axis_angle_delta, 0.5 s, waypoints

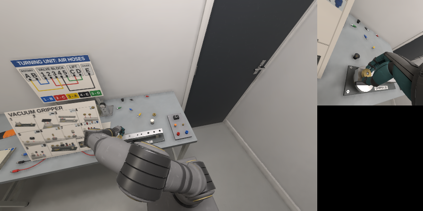R 363 307 935, 0 1 -100, 83 -55 0, 21, tips 10 21 104, 18 54 105, 4 54 105. Base. Camera 18 143 1518, 68 -15 -72, -21 -98 0

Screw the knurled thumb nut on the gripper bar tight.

position: -0.2 0.0 0.0; rotation: -0.01 0.01 -1.00 41.6; gripper: 0.6; thumb: 0.7 1.3 -0.4; index: -0.1 -0.8 -0.3; middle: 0.0 -0.6 -0.2
base: 0.0 0.0 0.0
